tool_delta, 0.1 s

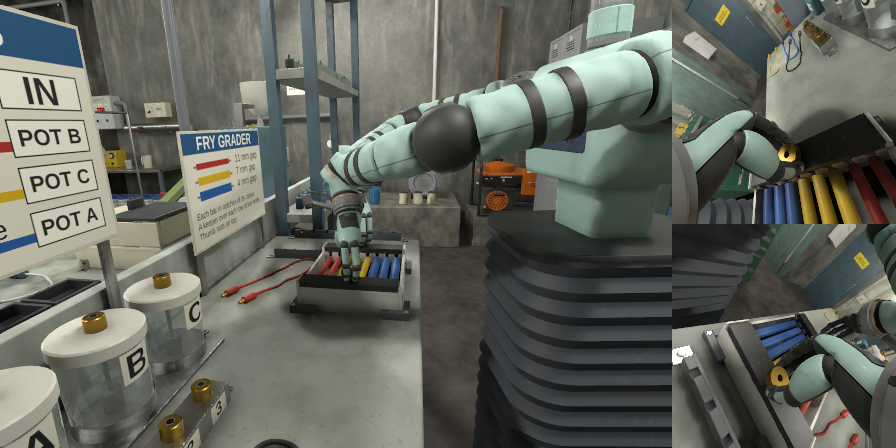R 57 270 852, 0 100 2, 14 1 -99, 23, tips 13 21 105, 18 56 105, 3 57 105. L 12 272 648, 0 100 0, -15 0 99, 22, tips 15 -20 105, 18 -55 106, 3 -54 106. Base. Camera 1229, -1 26 97, 100 4 0

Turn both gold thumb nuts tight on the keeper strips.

R499501499499500545485t501508499i499494498m500499500 L499501500500500543485t497493499i500505498m500504499 B500500500
